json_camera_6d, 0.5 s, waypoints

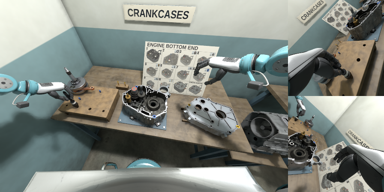R 268 -85 445, -19 41 89, -62 -75 22, 48, tips 15 15 125, 21 78 125, 4 78 126. L -425 11 538, 4 57 82, -61 66 -44, 3, tips 15 -39 125, 25 -59 126, 6 -55 125. Base. Camera 603, 0 -61 -79
{"right": {"position": [0.268, -0.085, 0.445], "rotation": [-0.763, 0.514, -0.393, -0.620, -0.754, 0.216], "gripper": 0.048, "thumb": [0.015, 0.015, 0.125], "index": [0.021, 0.078, 0.125], "middle": [0.004, 0.078, 0.126]}, "left": {"position": [-0.425, 0.011, 0.538], "rotation": [0.795, 0.481, -0.370, -0.606, 0.664, -0.438], "gripper": 0.003, "thumb": [0.015, -0.039, 0.125], "index": [0.025, -0.059, 0.126], "middle": [0.006, -0.055, 0.125]}, "base": [0.000, 0.000, 0.000]}

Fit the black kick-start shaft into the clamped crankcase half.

{"right": {"position": [0.269, -0.085, 0.444], "rotation": [-0.764, 0.510, -0.396, -0.619, -0.753, 0.223], "gripper": 0.048, "thumb": [0.015, 0.015, 0.125], "index": [0.021, 0.078, 0.126], "middle": [0.004, 0.078, 0.126]}, "left": {"position": [-0.395, -0.025, 0.490], "rotation": [0.795, 0.481, -0.370, -0.606, 0.664, -0.438], "gripper": 0.000, "thumb": [0.017, -0.049, 0.121], "index": [0.023, -0.052, 0.123], "middle": [0.006, -0.052, 0.123]}, "base": [0.000, 0.001, 0.000]}
